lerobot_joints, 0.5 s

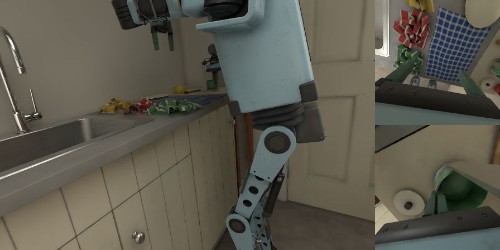R joints -16 108 3 109 98 -61 -56, 357 -491 969, 0 0 -100, 98 -21 0, 3. L joints 106 -1 -68 79 90 -112 80, 429 -56 1184, 0 0 -100, 0 -100 0, 110. Torso joints 500. Base. Camera -163 771 1064, 51 -82 -26, -86 -50 -12
{"right_j1.pos": -16.0, "right_j2.pos": 108.3, "right_j3.pos": 3.4, "right_j4.pos": 109.4, "right_j5.pos": 98.4, "right_j6.pos": -61.1, "right_j7.pos": -55.6, "right_grip.pos": 3, "left_j1.pos": 106.1, "left_j2.pos": -0.7, "left_j3.pos": -68.4, "left_j4.pos": 78.8, "left_j5.pos": 90.0, "left_j6.pos": -111.8, "left_j7.pos": 80.2, "left_grip.pos": 100, "t1.pos": 499.9, "forward.pos": 0.0, "left.pos": 0.0, "turn_left.pos": 0.0}

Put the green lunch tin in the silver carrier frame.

{"right_j1.pos": -18.4, "right_j2.pos": 108.6, "right_j3.pos": 4.5, "right_j4.pos": 108.9, "right_j5.pos": 98.1, "right_j6.pos": -59.8, "right_j7.pos": -55.5, "right_grip.pos": 0, "left_j1.pos": 106.1, "left_j2.pos": -0.7, "left_j3.pos": -68.4, "left_j4.pos": 78.8, "left_j5.pos": 90.0, "left_j6.pos": -111.8, "left_j7.pos": 80.2, "left_grip.pos": 100, "t1.pos": 499.9, "forward.pos": 0.1, "left.pos": 0.0, "turn_left.pos": 0.0}
